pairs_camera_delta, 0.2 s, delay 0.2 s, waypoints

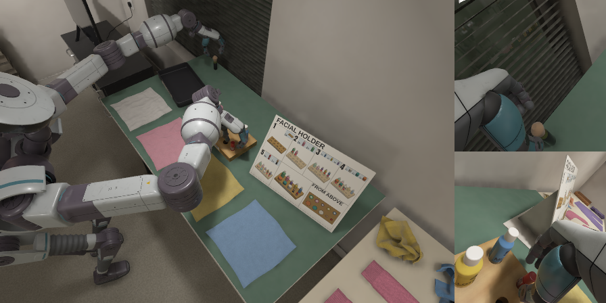R 30 -50 1248, 3 65 76, 88 34 -33, 42, tips 22 27 153, 30 89 154, 6 89 154. L -78 -591 1617, 9 58 81, -96 26 -8, 56, tips 21 -20 153, 30 -97 155, 6 -97 155. Base. Camera 1054, -1 -60 -80

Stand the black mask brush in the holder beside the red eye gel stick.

R: position x=-1 y=-26 z=-68 rotation rx=+0.1 ry=-0.2 rz=-0.4 grip=-1 thumb thumb_x=+0 thumb_y=+0 thumb_z=+0 index index_x=+0 index_y=-1 index_z=+0 middle middle_x=+0 middle_y=+0 middle_z=+0 | L: position x=+2 y=+7 z=+10 grip=+1 thumb thumb_x=+0 thumb_y=+0 thumb_z=+0 index index_x=+0 index_y=+0 index_z=+0 middle middle_x=+0 middle_y=+0 middle_z=+0 | base forward=+0 left=+0 turn_left=+0.0
